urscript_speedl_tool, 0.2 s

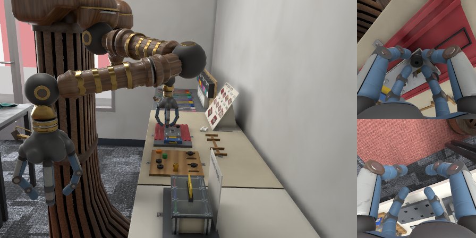R -326 445 728, 0 100 0, 93 0 37, 60, tips 0 -40 179, 40 0 179, 0 40 179, -40 0 179. L -43 584 1816, 0 100 -1, -12 1 99, 38, tips 0 29 179, 29 0 179, 0 -29 179, -29 0 179. Base. Camera 644, 2 29 96, 100 -5 0

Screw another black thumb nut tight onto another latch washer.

speedl(in_tool([0.000, 0.000, 0.000, 0.00, 0.00, 0.00]), a=5) # right
rq_move(177) # right
set_thumb([0.000, 0.000, 0.000]) # right
set_index([0.000, 0.000, 0.000]) # right
set_middle([0.000, 0.000, 0.000]) # right
set_ring([0.000, 0.000, 0.000]) # right
speedl(in_tool([-0.004, -0.001, 0.008, 0.00, 0.00, 0.09]), a=5) # left
rq_move(217) # left
set_thumb([0.000, -0.027, 0.001]) # left
set_index([-0.029, 0.000, 0.000]) # left
set_middle([0.001, 0.025, 0.000]) # left
set_ring([0.029, 0.000, 0.000]) # left
set_base([0.000, 0.000, 0.00])
